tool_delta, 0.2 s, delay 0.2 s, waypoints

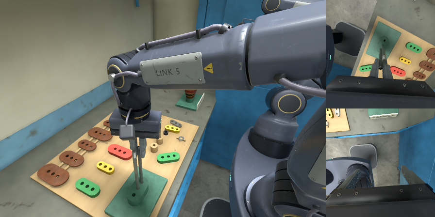R 394 246 723, 0 100 0, 42 0 91, 110. L -56 346 307, 1 100 -1, -100 1 10, 9. Base. Camera 534, 1 56 83, 100 -2 0

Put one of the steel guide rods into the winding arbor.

R500500500 L502496500499499499491 B500500500
